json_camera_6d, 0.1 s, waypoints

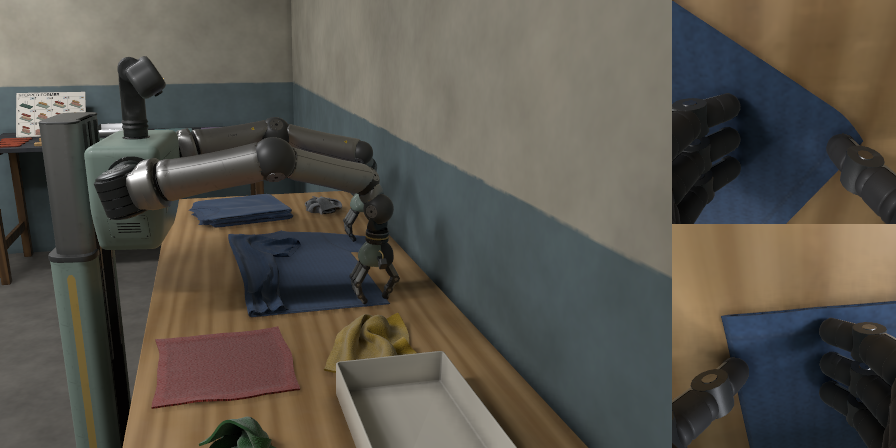R 100 184 1649, -3 96 29, -98 3 -21, 45, tips 0 -32 144, 23 31 146, 0 31 147, -23 30 147. L 92 35 2136, -3 96 29, 98 -4 21, 55, tips 0 37 145, 23 -36 146, 0 -36 147, -23 -36 146. Base. Camera 674, 0 -96 -29
{"right": {"position": [0.100, 0.184, 1.649], "rotation": [0.210, 0.290, -0.934, -0.977, 0.031, -0.210], "gripper": 0.045, "thumb": [0.000, -0.032, 0.144], "index": [0.023, 0.031, 0.146], "middle": [0.000, 0.031, 0.147], "ring": [-0.023, 0.030, 0.147]}, "left": {"position": [0.092, 0.035, 2.136], "rotation": [-0.212, -0.293, 0.932, 0.977, -0.038, 0.210], "gripper": 0.055, "thumb": [0.000, 0.037, 0.145], "index": [0.023, -0.036, 0.146], "middle": [0.000, -0.036, 0.147], "ring": [-0.023, -0.036, 0.146]}, "base": [0.000, 0.000, 0.000]}

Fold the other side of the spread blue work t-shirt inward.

{"right": {"position": [0.099, 0.188, 1.649], "rotation": [0.210, 0.291, -0.933, -0.977, 0.032, -0.210], "gripper": 0.045, "thumb": [0.000, -0.032, 0.144], "index": [0.023, 0.031, 0.147], "middle": [0.000, 0.031, 0.147], "ring": [-0.023, 0.030, 0.146]}, "left": {"position": [0.092, 0.037, 2.137], "rotation": [-0.214, -0.289, 0.933, 0.976, -0.037, 0.213], "gripper": 0.055, "thumb": [0.000, 0.037, 0.145], "index": [0.023, -0.036, 0.147], "middle": [0.000, -0.035, 0.146], "ring": [-0.023, -0.035, 0.146]}, "base": [0.000, 0.000, 0.000]}
